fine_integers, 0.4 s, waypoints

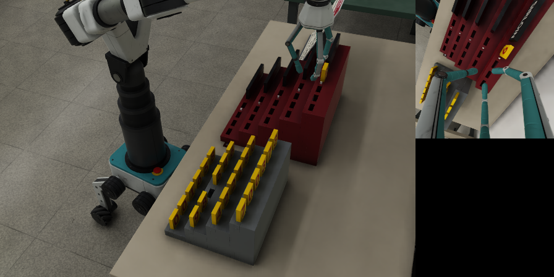R 659 28 1048, 2 0 -100, 99 15 2, 40, tips 0 -27 200, 23 14 199, -23 14 199. Base. Camera 984 -941 1772, -41 59 -70, 85 53 -5
65920,2814,104822,20420,23707,163,4046,0,-2669,19968,2277,1351,19933,-2306,1353,19933,0,0,0

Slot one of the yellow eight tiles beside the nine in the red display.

62111,-13747,100896,20477,23779,29,3985,0,-2579,19968,2257,1349,19926,-2283,1354,19939,-2,-1,1
